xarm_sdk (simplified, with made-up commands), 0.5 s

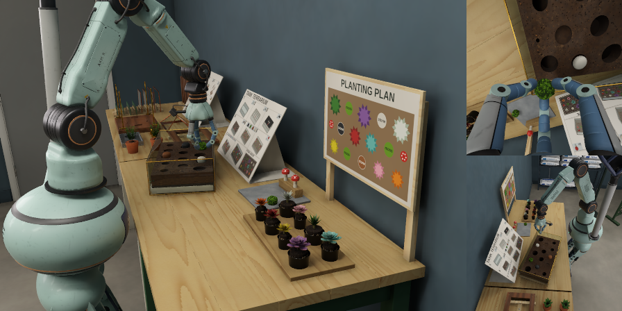R 390 197 167, 1 0 -100, 81 59 1, 28, tips 0 -22 146, 19 11 147, -19 11 146. Base. Camera 60 -1293 626, 27 91 -32, 95 -30 -4
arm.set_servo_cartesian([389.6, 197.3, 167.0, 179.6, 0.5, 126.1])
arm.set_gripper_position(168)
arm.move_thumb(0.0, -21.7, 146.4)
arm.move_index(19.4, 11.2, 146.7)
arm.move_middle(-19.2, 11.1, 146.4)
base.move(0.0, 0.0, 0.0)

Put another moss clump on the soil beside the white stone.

arm.set_servo_cartesian([334.7, 266.9, 125.9, 179.7, 0.0, 126.1])
arm.set_gripper_position(81)
arm.move_thumb(0.0, -12.9, 143.1)
arm.move_index(7.4, 4.7, 141.4)
arm.move_middle(-8.3, 4.7, 141.3)
base.move(-0.1, 0.0, 0.0)
